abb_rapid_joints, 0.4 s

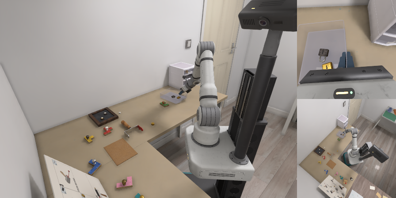R joints 91 35 111 -101 -30 -119, 162 -593 826, 48 -42 -77, -66 -75 0, 3. Torso joints 403. Base. Camera 299 794 1489, 10 -88 -46, -99 -10 -4
MoveAbsJ [90.7,34.5,110.9,-101.1,-29.8,-119.4], vmax, fine, tool0;
g_MoveTo 2.6;
Set_torso [403.2];
Set_base [0.0,0.0,0.0];

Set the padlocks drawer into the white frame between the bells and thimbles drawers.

MoveAbsJ [90.7,30.0,110.0,-109.9,-31.4,-109.0], vmax, fine, tool0;
g_MoveTo 0.5;
